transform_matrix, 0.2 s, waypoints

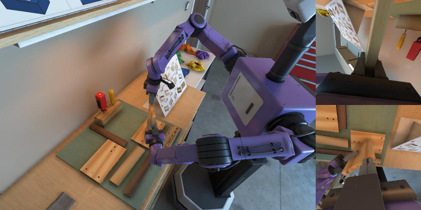R 505 -135 281, 2 0 -100, -28 -96 -1, 4. L 503 -81 168, 11 -99 0, 99 11 3, 20. Base. Camera 577 497 874, -12 -71 -70, -99 8 9
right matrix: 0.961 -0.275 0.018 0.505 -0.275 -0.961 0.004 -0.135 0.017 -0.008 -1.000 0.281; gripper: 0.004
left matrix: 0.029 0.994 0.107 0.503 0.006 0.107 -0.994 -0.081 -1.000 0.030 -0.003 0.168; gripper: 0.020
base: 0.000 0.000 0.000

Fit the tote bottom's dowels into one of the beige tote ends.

right matrix: 0.961 -0.275 0.007 0.509 -0.275 -0.961 0.001 -0.135 0.007 -0.003 -1.000 0.279
left matrix: 0.023 0.994 0.104 0.507 0.005 0.104 -0.995 -0.080 -1.000 0.023 -0.003 0.166; gripper: 0.001
